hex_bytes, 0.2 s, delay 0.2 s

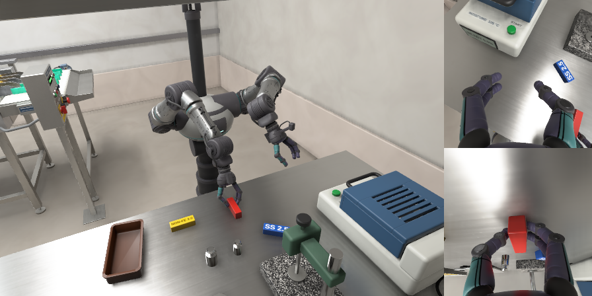R -4 576 631, 15 91 -40, 93 0 36, 17, tips 0 -14 96, 8 14 97, -8 14 97. L 172 454 670, 45 77 -45, -71 0 -70, 40, tips 0 26 96, 8 -25 97, -8 -25 97. Camera 593, -3 52 86, 100 6 0

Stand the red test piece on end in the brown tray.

7CE7E679D8078027EDFD9800800800800800800800800800800800800800800800840800800800800800800800800800
